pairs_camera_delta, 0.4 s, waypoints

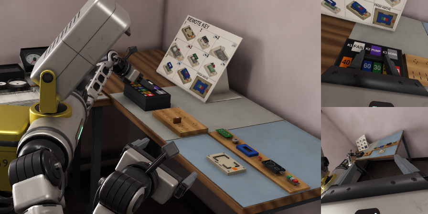R 14 108 1082, 38 -17 91, 80 55 -23, 110. L -53 -91 2135, 67 43 60, 48 37 -80, 55. Base. Camera 792, 7 -92 -37

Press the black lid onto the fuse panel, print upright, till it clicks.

R: position x=+1 y=-1 z=+0 | L: position x=+0 y=-3 z=-1 rotation rx=-0.9 ry=-0.1 rz=+0.3 grip=+21 | base forward=+0 left=+0 turn_left=+0.0
